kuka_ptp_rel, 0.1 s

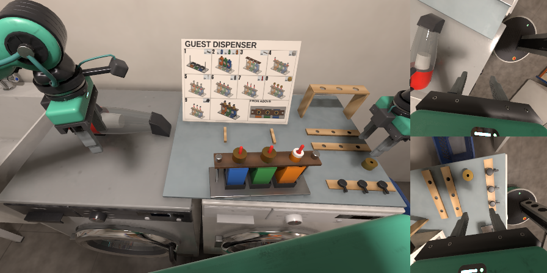R joints 118 102 -110 123 90 -100 -55, 362 -528 155, -1 1 -100, -98 22 1, 50. L joints 103 45 -84 124 -74 97 -8, 443 158 251, 0 0 -100, -100 -3 0, 54. Torso joints 631. Base. Camera 130 -17 569, 64 -13 -76, -20 -98 0

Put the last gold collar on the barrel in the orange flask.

R: PTP_REL {A1 -0.78, A2 1.05, A3 -1.11, A4 -2.08, A5 -1.58, A6 1.76, A7 -9.37}
